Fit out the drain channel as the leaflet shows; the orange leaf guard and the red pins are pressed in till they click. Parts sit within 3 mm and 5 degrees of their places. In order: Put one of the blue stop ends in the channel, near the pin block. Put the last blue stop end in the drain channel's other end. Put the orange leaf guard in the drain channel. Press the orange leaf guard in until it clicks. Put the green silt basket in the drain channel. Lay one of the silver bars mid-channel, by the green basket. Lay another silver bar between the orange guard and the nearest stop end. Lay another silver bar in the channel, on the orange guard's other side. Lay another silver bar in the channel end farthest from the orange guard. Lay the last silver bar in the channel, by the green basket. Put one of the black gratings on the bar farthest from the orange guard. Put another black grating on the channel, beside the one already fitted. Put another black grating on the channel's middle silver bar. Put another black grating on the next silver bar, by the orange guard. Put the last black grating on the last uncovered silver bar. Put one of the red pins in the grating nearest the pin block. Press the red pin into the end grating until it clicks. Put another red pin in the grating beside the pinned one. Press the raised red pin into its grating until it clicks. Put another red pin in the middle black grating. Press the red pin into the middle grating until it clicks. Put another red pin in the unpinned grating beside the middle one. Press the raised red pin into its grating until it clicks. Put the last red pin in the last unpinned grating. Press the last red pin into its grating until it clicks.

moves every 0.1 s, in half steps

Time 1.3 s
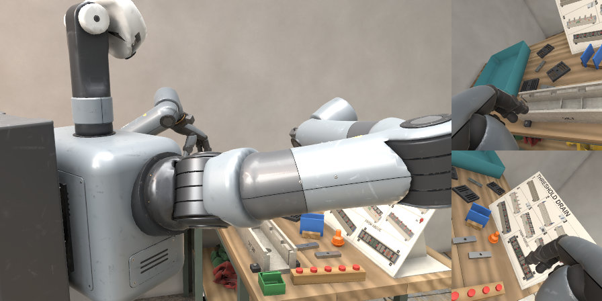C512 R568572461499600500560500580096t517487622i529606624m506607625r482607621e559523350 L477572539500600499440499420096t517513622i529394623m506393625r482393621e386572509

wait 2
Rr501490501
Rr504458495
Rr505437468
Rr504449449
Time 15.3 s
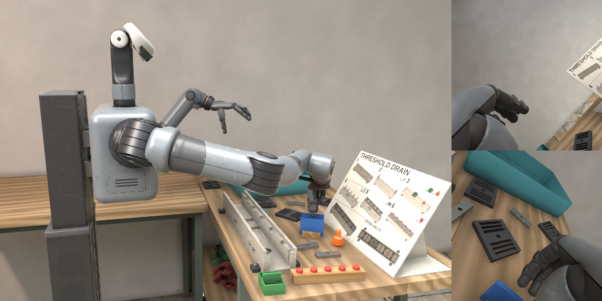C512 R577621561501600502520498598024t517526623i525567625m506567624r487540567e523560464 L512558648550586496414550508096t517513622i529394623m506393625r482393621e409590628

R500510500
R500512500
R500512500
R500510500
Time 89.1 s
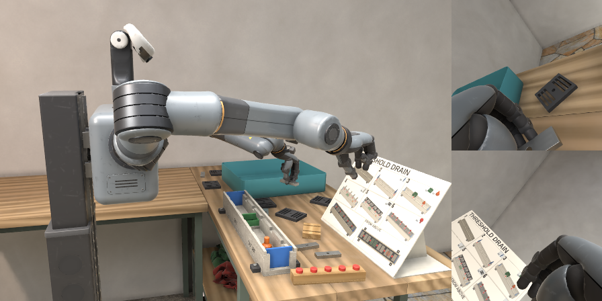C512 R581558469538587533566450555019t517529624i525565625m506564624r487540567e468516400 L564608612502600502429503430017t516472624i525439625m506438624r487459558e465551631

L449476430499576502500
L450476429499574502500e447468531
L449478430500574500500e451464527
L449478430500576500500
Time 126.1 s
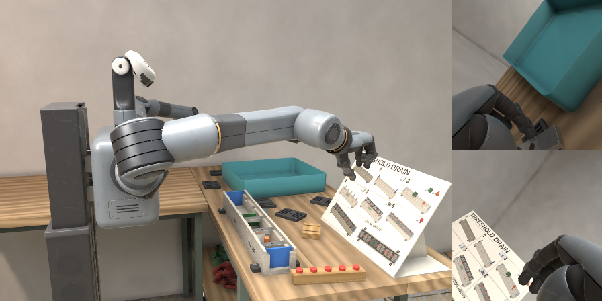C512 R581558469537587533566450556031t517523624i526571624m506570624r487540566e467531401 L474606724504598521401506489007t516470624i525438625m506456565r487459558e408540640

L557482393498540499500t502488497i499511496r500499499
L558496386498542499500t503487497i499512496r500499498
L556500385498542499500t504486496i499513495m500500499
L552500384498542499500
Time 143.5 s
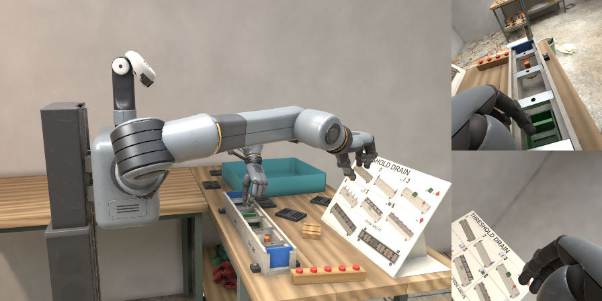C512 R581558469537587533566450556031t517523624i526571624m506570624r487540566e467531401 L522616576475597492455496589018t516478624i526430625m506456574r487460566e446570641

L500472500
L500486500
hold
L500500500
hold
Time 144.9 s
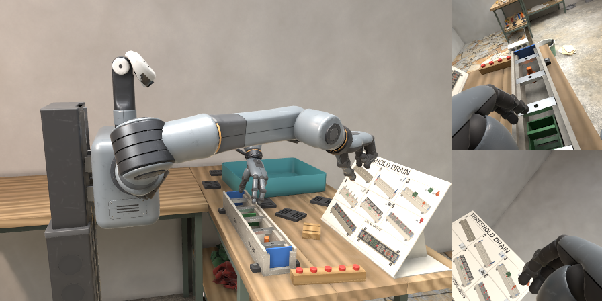C512 R581558469537587533566450556031t517523624i526571624m506570624r487540566e467531401 L522612576475597492455496589096t517513622i529393623m506395624r487460566e446569641

hold
Lt500498501i500502501m500503500
L500490500t500495501i500505501m500505500
L500482500m500505500
L500478500t500497501i500503501m500501500
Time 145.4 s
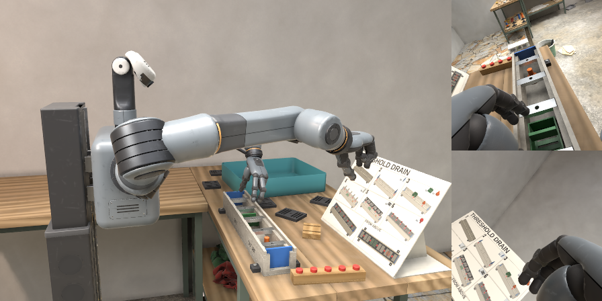C512 R581558469537587533566450556031t517523624i526571624m506570624r487540566e467531401 L522610576475597492455496589095t517510623i529398624m506398624r487460566e446568641

L500480500t500494502i500503501m500502500
L500488500t500499500i500501500m500501500
Lt500499500i500501500m500502500
Lt500502499m500501500
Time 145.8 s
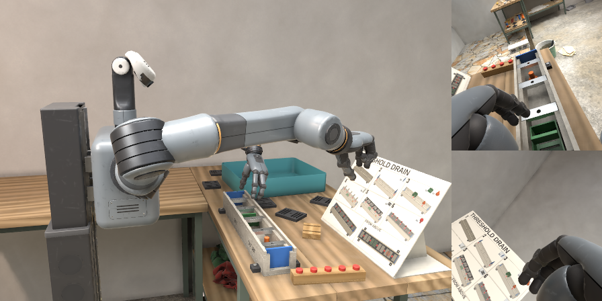C512 R581558469537587533566450556031t517523624i526571624m506570624r487540566e467531401 L522608575475597492455496589090t517506624i528400625m506399624r487460566e446567641

Lt500501500
hold
B500500494
B500500486
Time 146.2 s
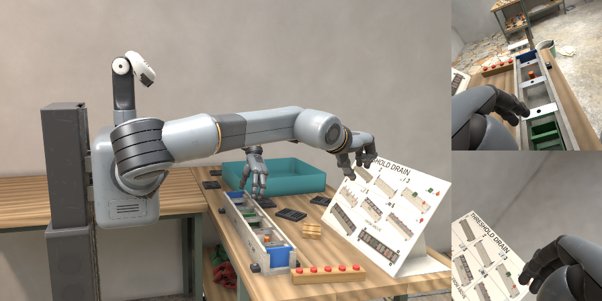C512 R581558469537587533566450556031t517523624i526571624m506570624r487540566e467531401 L523608575475597492455496589091t517507624i528400625m506400624r487460566e447567641

B500500483
B502500490
B511500498
B526500502
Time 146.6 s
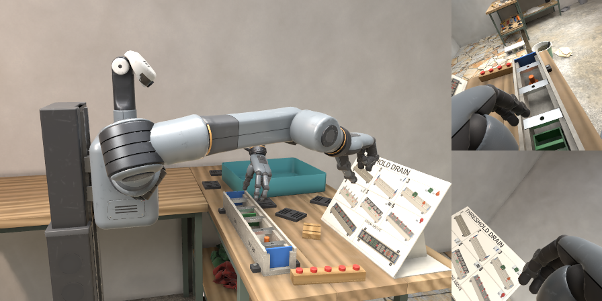C512 R580557463539587532568450553031t517523624i526571624m506570624r487540566e465531400 L526607571475597493458496591091t517507624i528400625m506400624r487460566e453568640

B539500502
B542500501
B535500501
B520500501
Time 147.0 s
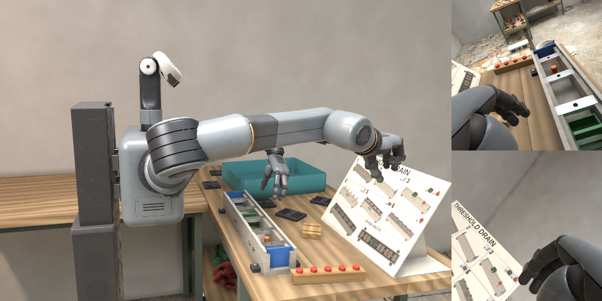C512 R599559468538587531568451554031t517523624i526571624m506570624r487540566e481531404 L544609576474596492458496590091t517507624i528400625m506400624r487460566e468568644

L487492497501500498500
hold
hold
hold
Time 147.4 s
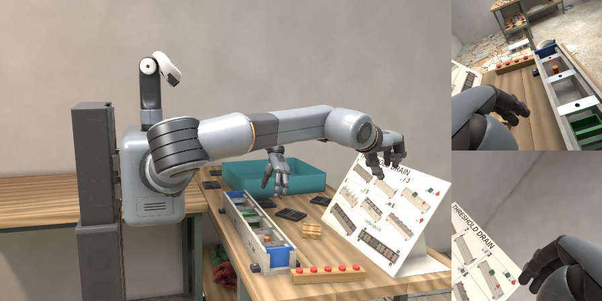C512 R597557468539587532568450554031t517523624i526571624m506570624r487540566e483531404 L542607576475597493457496590091t517507624i528400625m506400624r487460566e470567644

L509506502
hold
hold
hold
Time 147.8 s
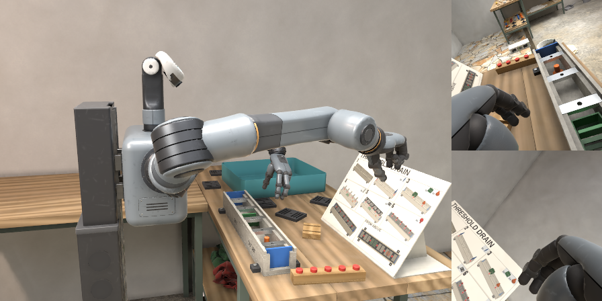C512 R599558468538587532568450554031t517523624i526571624m506570624r487540566e483531404 L544608577475596493458496590091t517507624i528400625m506400624r487460566e470567644

hold
L502502504500498500500
L502500528500488500500
L500498555501476498500
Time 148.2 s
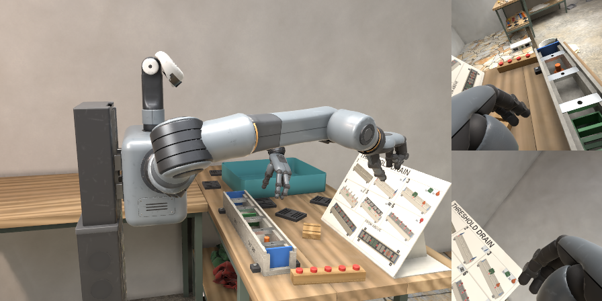C512 R599558468538587532568450554031t517523624i526571624m506570624r487540566e483531404 L544608579475597492454495589091t517507624i528400625m506400624r487460566e468567645

L499498588503462497500
L501498613505450497500
L503498626505444497500
L503500629505442497500
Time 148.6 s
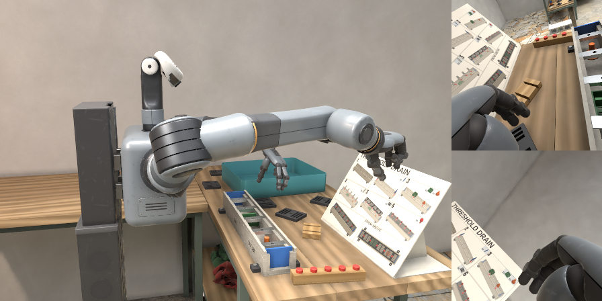C512 R598558468538587532568450554031t517523624i526571624m506570624r487540566e483531404 L544607602481597487426494567091t517507624i528400625m506400624r487460566e451558649

L502500628505444497500e434438497
L500498629505444497500
L498498629505442497500
L492500627504442498500
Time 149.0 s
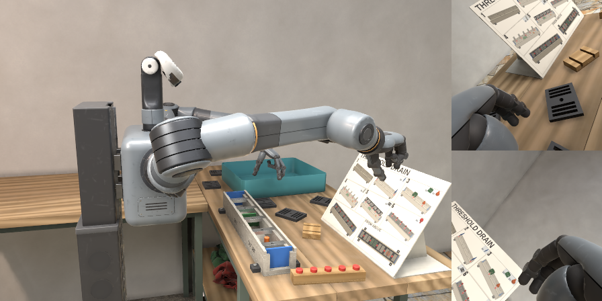C512 R598558468538587532568450554031t517523624i526571624m506570624r487540566e483531404 L544607631490598484404495529091t517507624i528400625m506400624r487460566e438546647

L486498627504442498500
L482498626507440498500
L476498624507440498500
L469500623506440500500
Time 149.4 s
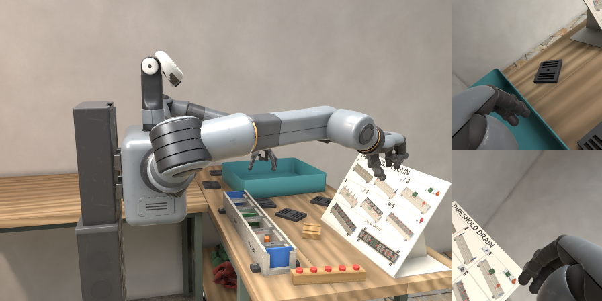C512 R598558468538587532568450554031t517523624i526571624m506570624r487540566e483531404 L540606659498599485401496483091t517507624i528400625m506400624r487460566e432537644

L463500621506440502500
L456500620506440502500
L450500618506440502500
L444500615506440502500
